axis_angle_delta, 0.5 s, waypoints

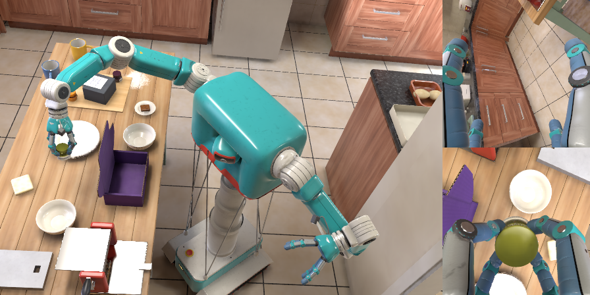R 613 -262 1185, 22 35 -91, 50 -84 -20, 38, tips 0 -25 122, 25 0 123, 0 26 123, -27 0 122. L 233 507 1205, 83 -29 -47, -47 -82 -33, 126, tips 0 73 123, 73 0 123, 0 -73 123, -73 0 123. Base. Camera 829 718 2329, -46 -46 -76, -79 61 11

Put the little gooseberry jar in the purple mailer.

right position: -7.9 2.8 4.8; rotation: 0.22 0.06 -0.97 8.3; gripper: 2.4; thumb: 0.0 1.0 -0.4; index: -1.3 0.0 -0.5; middle: -0.3 -1.6 -0.6; ring: 1.5 0.0 -0.6
left position: 0.1 0.0 0.0
base: 0.0 0.0 0.2
